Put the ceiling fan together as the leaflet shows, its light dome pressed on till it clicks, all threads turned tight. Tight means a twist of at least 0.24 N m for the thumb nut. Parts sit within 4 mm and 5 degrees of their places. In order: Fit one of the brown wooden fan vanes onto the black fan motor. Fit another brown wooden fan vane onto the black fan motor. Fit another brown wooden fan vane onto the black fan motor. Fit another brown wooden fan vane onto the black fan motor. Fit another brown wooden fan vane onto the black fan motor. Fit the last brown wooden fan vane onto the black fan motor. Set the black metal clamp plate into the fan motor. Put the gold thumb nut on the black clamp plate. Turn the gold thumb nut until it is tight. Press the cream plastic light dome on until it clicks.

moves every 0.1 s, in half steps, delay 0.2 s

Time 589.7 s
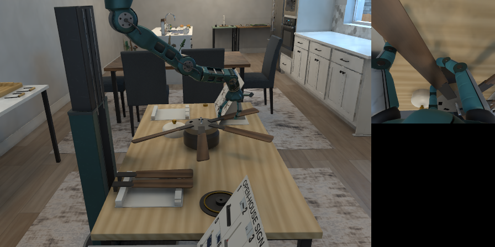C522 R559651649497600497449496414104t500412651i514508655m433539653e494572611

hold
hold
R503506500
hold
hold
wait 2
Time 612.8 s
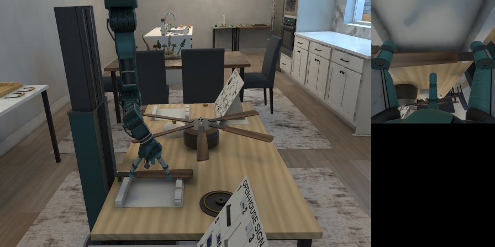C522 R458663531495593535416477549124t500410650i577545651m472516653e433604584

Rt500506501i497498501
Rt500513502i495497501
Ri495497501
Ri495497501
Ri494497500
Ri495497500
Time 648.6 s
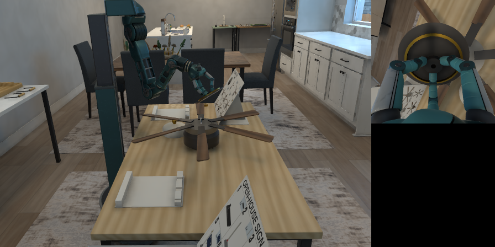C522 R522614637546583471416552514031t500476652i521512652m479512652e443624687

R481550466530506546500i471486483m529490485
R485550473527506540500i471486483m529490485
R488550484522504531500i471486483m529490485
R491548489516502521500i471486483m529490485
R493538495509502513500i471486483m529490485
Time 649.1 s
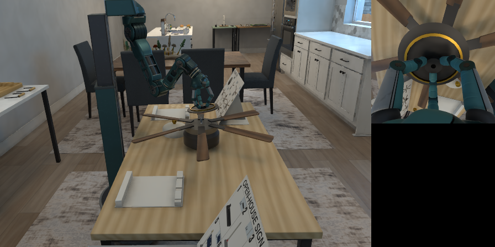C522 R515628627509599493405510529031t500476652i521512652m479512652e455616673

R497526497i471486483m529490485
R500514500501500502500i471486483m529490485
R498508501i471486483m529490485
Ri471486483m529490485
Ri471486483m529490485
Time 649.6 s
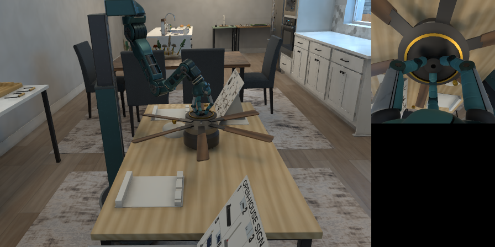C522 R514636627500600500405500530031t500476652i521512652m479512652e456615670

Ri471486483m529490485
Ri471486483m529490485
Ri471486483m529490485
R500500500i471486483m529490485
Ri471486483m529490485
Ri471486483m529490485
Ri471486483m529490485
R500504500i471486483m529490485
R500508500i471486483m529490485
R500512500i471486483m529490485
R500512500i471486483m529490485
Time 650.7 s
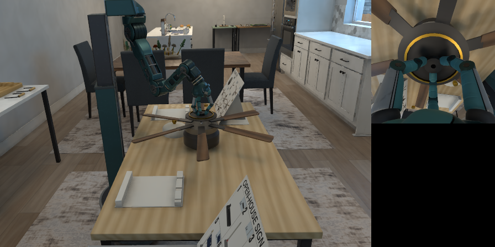C522 R513637626500600500405500530031t500476652i521512652m479512652e456615671

R500512500i471486483m529490485
R498512501i471486483m529490485
R500512500i471486483m529490485
R500512500i471486483m529490485
R500512500i471486483m529490485
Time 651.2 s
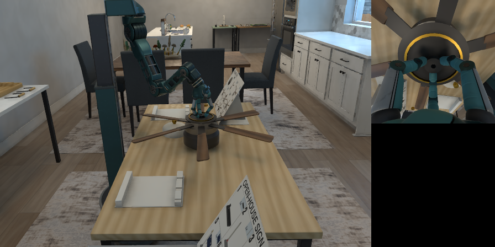C522 R513640627500600500405500530031t500476652i521512652m479512652e455616672

R500512500i471486483m529490485
R500512500i471486483m529490485
R500512500i471486483m529490485
R500512500i471486483m529490485
R500512500i471486483m529490485
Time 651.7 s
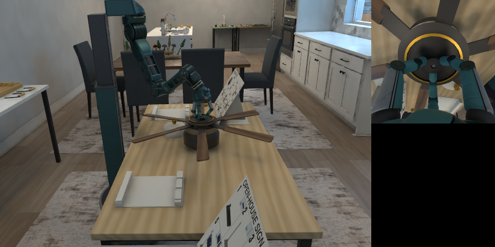C522 R513643627500600500405500530031t500476652i521512652m479512652e454616672

R500512500i471486483m529490485
R500510500i471486483m529490485
R500508500i471486483m529490485
R500508500i471486483m529490485
Ri471486483m529490485
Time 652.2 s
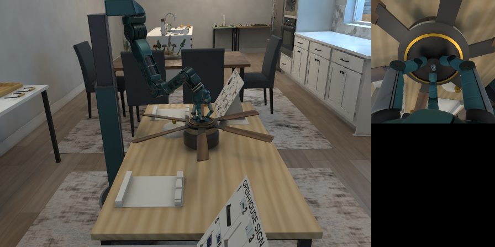C522 R513645627500600500405500530031t500476652i521512652m479512652e453617673

Ri472486483m529490485
R500504500500500500500i471486483m529490485
Ri471486483m529490485
Rt500503498i487494494m512497495
Rt500489499i506504499m494504499
Rt500491499i505503499
Rt500490498i506503498m494503498
R501504502t500497500i506504500m494503500
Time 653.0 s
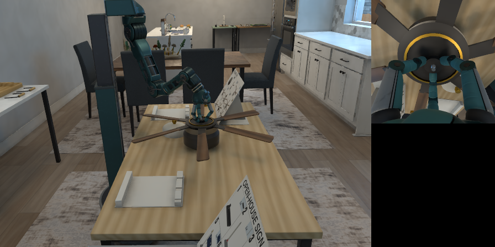C522 R513646627500600500405500530035t500474652i522513652m478513652e453617674

R500504500t500500501i503502501m497502501
R500504500t500502502i501501502m499501502
hold
Rm501499502
Ri499499501m502499502
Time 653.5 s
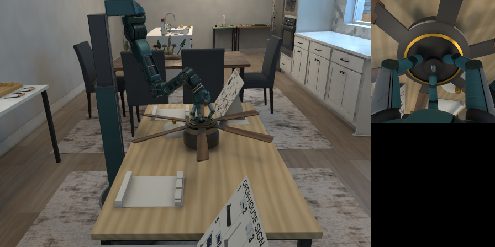C522 R513646627500600500405500530051t500466652i529517652m471517652e453617674

Rm502499502
Rm502499501
Rm502499500
R502506499i500500499m501499498
R502494499m500500498
R501478502499500498500m497501498
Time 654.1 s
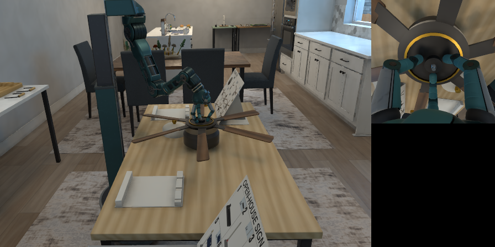C522 R513646627500600500405500530048t500467652i528516653m472516654e453617673

R503460516496496493500m498501500
R505452536491490484500
R507456566486482475500i501500500
R509466593482476468500
R511480613478470463500
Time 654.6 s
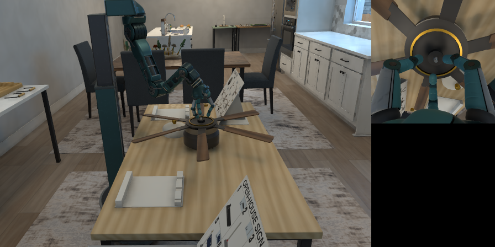C522 R514638630506600497404507527049t500467652i528516652m471517652e453618675

R510492627479468460500
R509500635483466462500
R509506638487464467500
R509510635489464472500
R508514637492464475500
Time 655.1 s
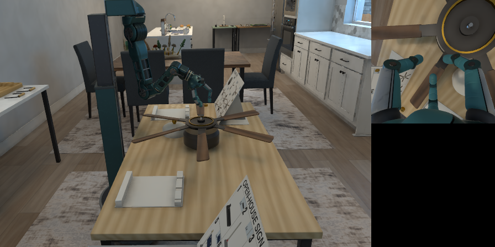C522 R518633659540591485408540497049t500467652i528516652m471517652e433626696

R508520637494462481500
R509524635497460487500
R512528635499460493500
R512530635499460496500
R514534634498460501500
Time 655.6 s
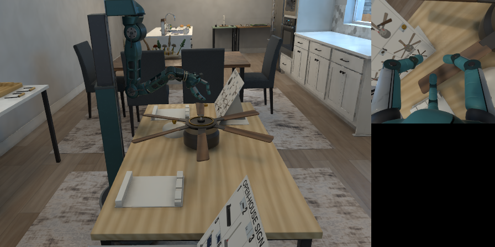C522 R521635695560580495424555465049t500467652i528516652m471517652e413626703

R515536633498460507500
R516540634495460512500
R516542634493462517500
R516544634491464524500
R518546633488466529500
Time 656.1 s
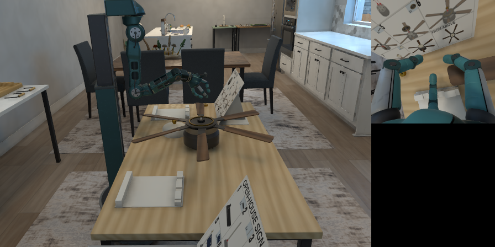C522 R524643730556582513440551439049t500467652i528516652m471517652e419627700

R518548633484468533500
R517548632481470536500
R513548624478472538500
R508546615478476538500
R504546592481480533500
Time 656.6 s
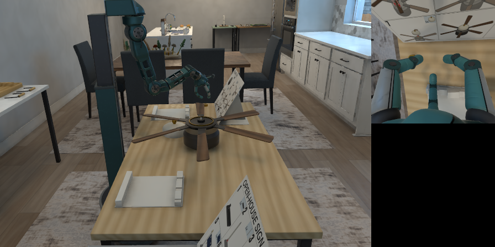C522 R527655765529595515451528418049t500467652i528516652m471517652e445624712

R498544568484486524500
R497536542490490516500
R498524523495494510500
R499514508498498504500
R501508504498500501500
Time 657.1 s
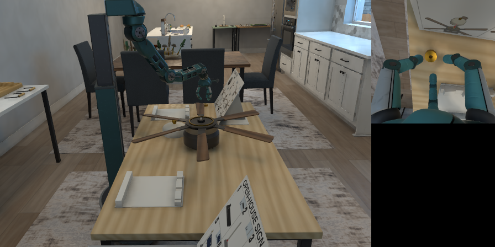C522 R527667787502600501461502408049t500467652i528516652m471517652e465610731

R501504502
hold
hold
hold
hold
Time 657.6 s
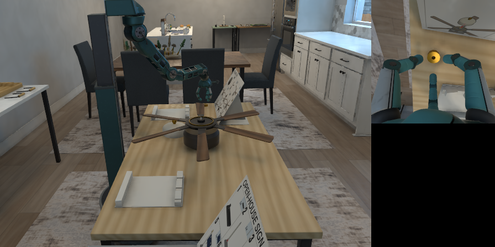C522 R527669788500600500462500408049t500467652i528516652m471517652e467609732

R500512500500504500500
R500522500500510500500
R500534500500514500500
R502538499500518500500
R502538499500516500500
R502530499502514499500
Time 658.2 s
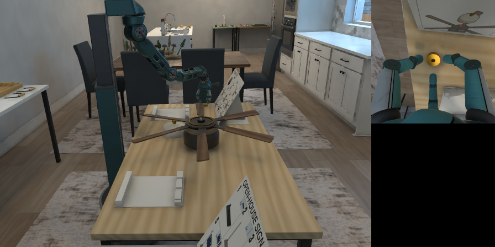C522 R527672788500600500456500410049t500467652i528516652m471517652e467609732

R502520499502510499500
R500512500
hold
R501502502500500500500
hold
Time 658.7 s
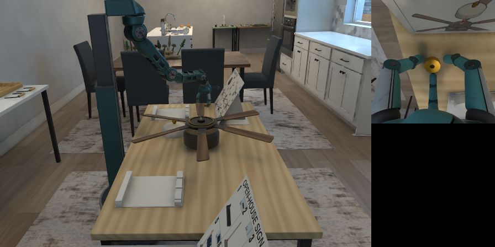C522 R527679787500600500447500415049t500467652i528516652m471517652e466609733

hold
Rt500504500i496498500m504498500
hold
Rt500505500
R500504500t500504500i496498500m504498500
Rt500504500
Rt500504500i496498500m504498500
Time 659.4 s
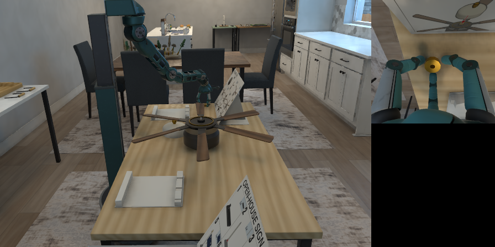C522 R527678787500600500447500415041t500472652i525514652m475515652e466609733

Rt500504500i496498500m504498500
Rt500499500i496498500m504498500
Ri496498500m499500500
Rt500505498i496498498m504497498
Rt500512496i489493494m512493494
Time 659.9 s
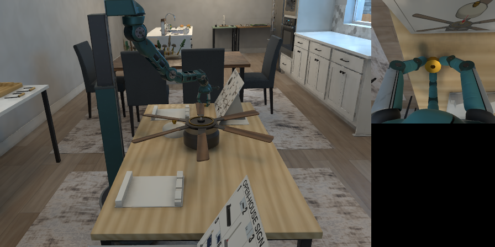C522 R527679787500600500447500415032t500475653i520512653m478512653e466609733

Rt500513495i487492493m515491493
hold
hold
R501498502
R501488502e500486500
R501472502e500470500
